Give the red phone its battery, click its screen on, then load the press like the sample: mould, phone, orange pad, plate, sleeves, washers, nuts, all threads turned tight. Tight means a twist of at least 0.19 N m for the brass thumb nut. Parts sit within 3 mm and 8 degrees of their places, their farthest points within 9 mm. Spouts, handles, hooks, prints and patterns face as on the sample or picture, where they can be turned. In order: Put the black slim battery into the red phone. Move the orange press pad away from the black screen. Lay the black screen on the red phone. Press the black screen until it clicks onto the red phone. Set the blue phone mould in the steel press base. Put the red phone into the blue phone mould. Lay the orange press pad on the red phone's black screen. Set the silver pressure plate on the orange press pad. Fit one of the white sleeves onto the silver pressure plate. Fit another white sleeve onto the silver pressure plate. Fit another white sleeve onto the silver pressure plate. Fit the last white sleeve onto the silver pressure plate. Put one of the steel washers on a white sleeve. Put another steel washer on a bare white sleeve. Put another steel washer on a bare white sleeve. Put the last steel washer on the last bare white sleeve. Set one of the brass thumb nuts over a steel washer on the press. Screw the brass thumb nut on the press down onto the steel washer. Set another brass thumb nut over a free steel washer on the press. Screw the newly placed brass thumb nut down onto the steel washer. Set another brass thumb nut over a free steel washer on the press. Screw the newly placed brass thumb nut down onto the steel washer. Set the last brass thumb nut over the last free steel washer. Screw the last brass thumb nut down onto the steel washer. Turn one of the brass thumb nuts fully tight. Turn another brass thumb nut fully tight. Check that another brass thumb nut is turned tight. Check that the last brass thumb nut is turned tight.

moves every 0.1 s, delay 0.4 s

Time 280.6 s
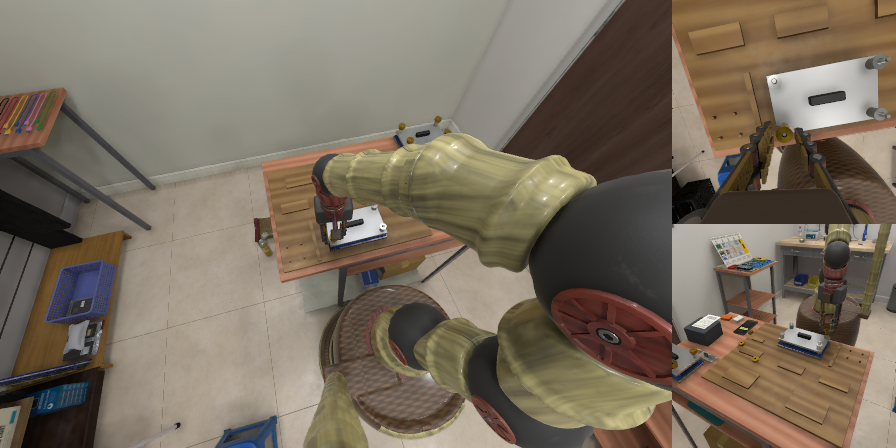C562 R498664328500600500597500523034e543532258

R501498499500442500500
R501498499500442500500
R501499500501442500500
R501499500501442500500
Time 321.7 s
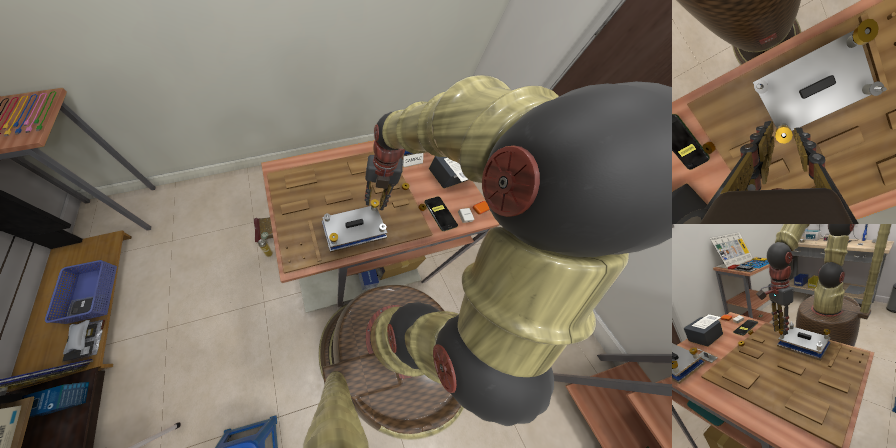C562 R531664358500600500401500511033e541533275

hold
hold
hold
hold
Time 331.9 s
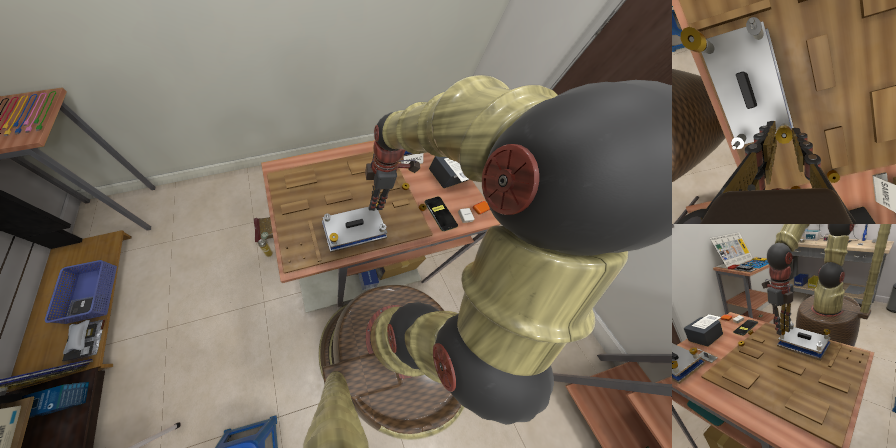C562 R531665358500600500505500600025e541533275

Re500503498
R501498498500502500500
hold
R501498498500504500500
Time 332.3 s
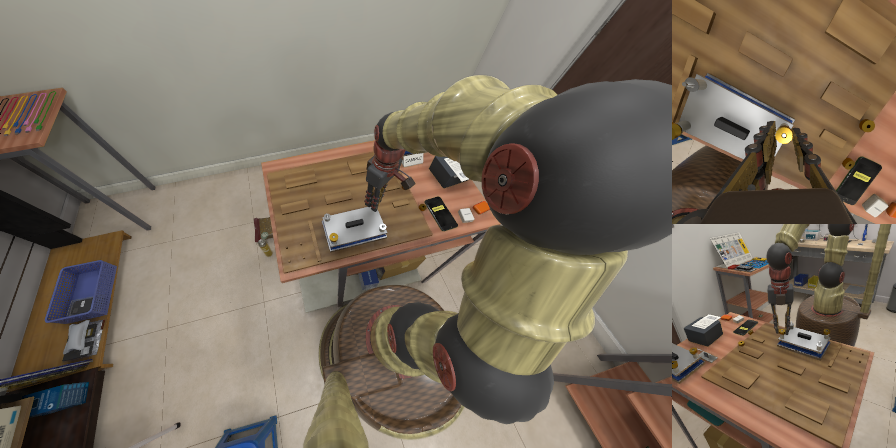C562 R531665358500600500575500566025e541533275

R501498498500522500500
R501498498500542500500
R501498498500552500500
R501498498500552500500
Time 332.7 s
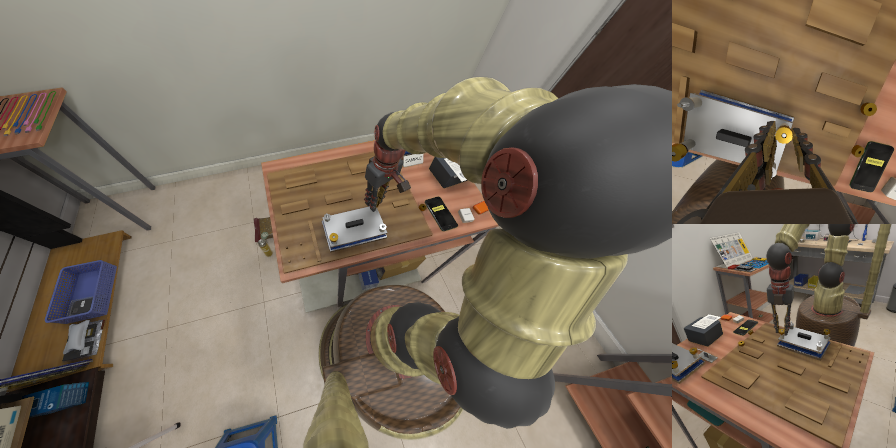C562 R531665358500600500582500557025e541533275

R501498498500535500500
hold
R501498499500505500500
hold
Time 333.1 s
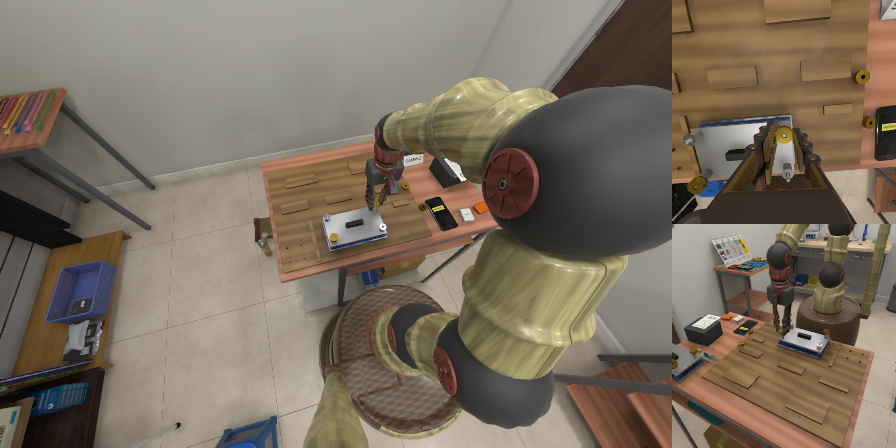C562 R531665358500600500599500513025e541533274

hold
R501498499500524500500
R501498499500545500500
R501498499500556500500
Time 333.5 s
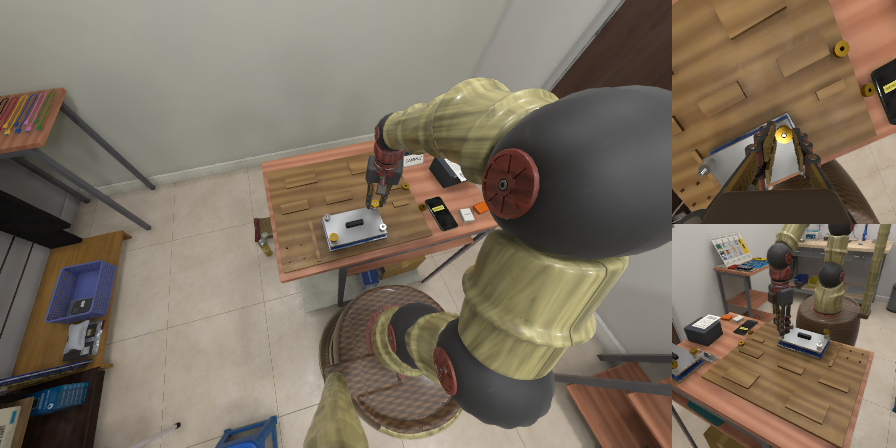C562 R532665358500600500599500484025e541533274

R501498499500553500500
R501498499500536500500
hold
R500498499
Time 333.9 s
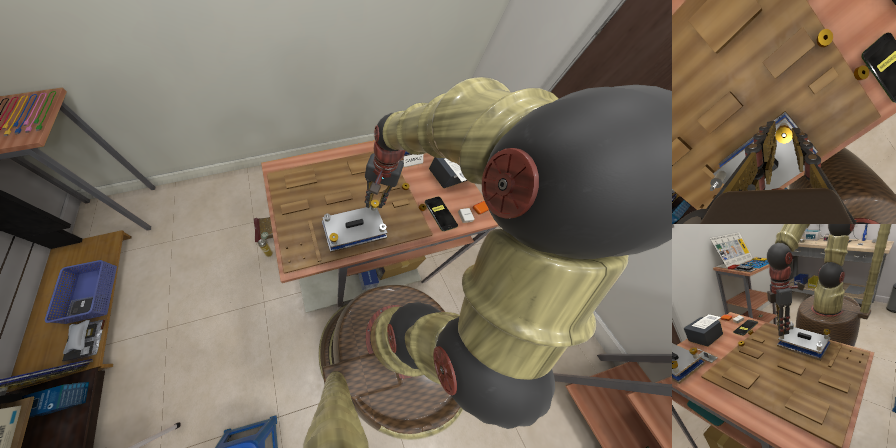C562 R532665358500600500590500456025e541533275

R500498499500502501500
hold
hold
R500498499500501500512
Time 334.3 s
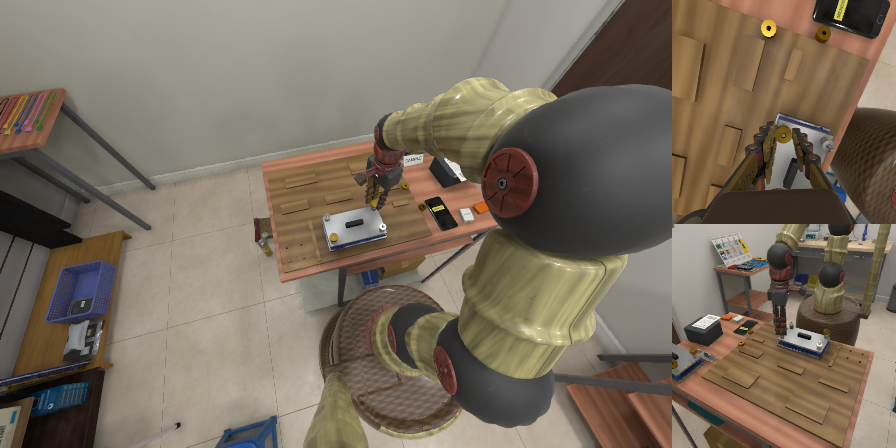C562 R532665358500600500558500419025e541533275

hold
hold
hold
hold
hold
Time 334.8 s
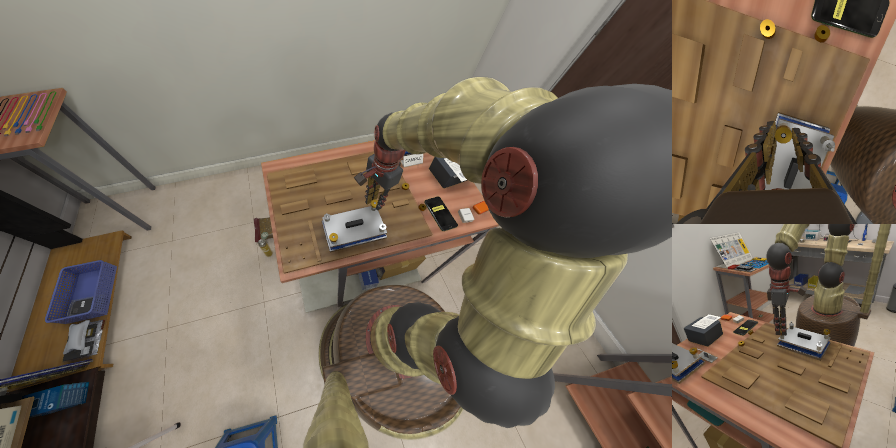C562 R531665358500600500558500418025e541533275

hold
hold
R501492499
R502485500500500500507
